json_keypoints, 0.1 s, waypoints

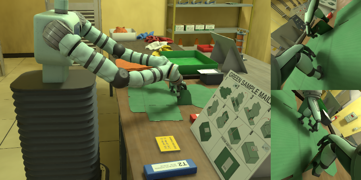R 634 -48 32, 11 -1 -99, 72 69 8, 34, tips -2 7 91, 13 68 91, 5 40 71. L 643 67 6, 12 -16 -98, -66 72 -20, 21, tips 13 -15 91, 14 -61 91, 5 -36 62. Base. Camera 299 -1347 564, 6 93 -35, 100 -7 0
{"right": {"points": [621.1, -46.8, 151.5, 614.7, -66.2, 30.2, 653.8, -28.8, 34.3], "thumb": [-1.8, 7.0, 90.5], "index": [13.2, 67.9, 91.0], "middle": [5.0, 39.9, 70.5]}, "left": {"points": [628.1, 86.4, 123.6, 629.1, 81.5, 2.0, 656.0, 52.1, 10.3], "thumb": [12.7, -15.3, 91.5], "index": [14.0, -60.8, 91.5], "middle": [5.3, -36.2, 62.2]}, "base": [0.0, 0.0, 0.000]}

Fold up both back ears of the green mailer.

{"right": {"points": [617.3, -43.0, 144.9, 615.5, -51.7, 22.9, 650.6, -19.1, 29.6], "thumb": [34.6, 15.5, 96.8], "index": [13.1, 78.3, 102.2], "middle": [5.0, 36.0, 49.1]}, "left": {"points": [625.4, 90.3, 113.2, 625.5, 85.3, -8.8, 655.9, 52.5, 1.2], "thumb": [19.8, -10.3, 93.5], "index": [14.2, -60.5, 90.5], "middle": [4.9, -36.8, 62.8]}, "base": [-0.1, 0.2, 0.001]}
